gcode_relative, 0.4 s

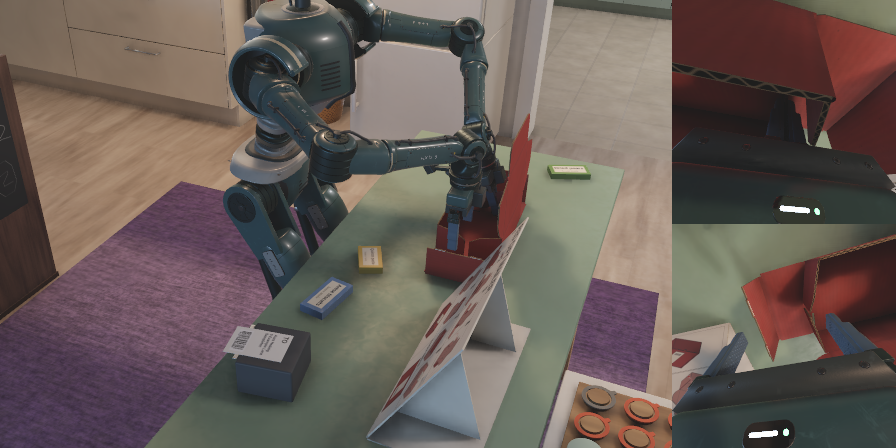R 503 -186 901, 0 5 -100, -1 100 5, 110. L 521 107 798, 37 1 -93, -1 100 0, 3. Base. Camera 842 -1604 1812, -35 77 -53, 91 42 0

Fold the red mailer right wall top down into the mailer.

T1 G91 G1 X2.7 Y9.1 Z-57.0 A0.0 B-0.2 C0.6 S109.9
T2 G91 G1 X0.0 Y0.0 Z0.0 A0.0 B0.0 C0.0 S3.2
